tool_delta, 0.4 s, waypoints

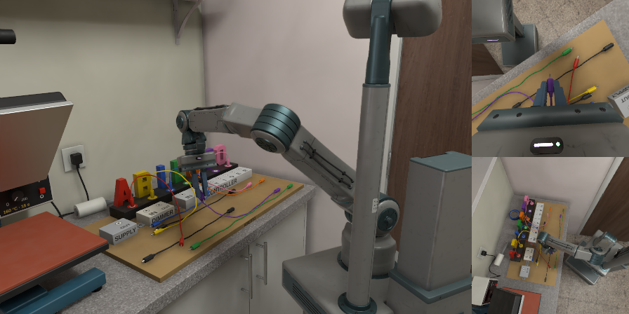R -114 424 1044, 13 95 -29, -90 0 -43, 13. Base. Camera 568, -1 29 96, 100 2 0

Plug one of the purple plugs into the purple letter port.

R423418454509470458488 B500500500
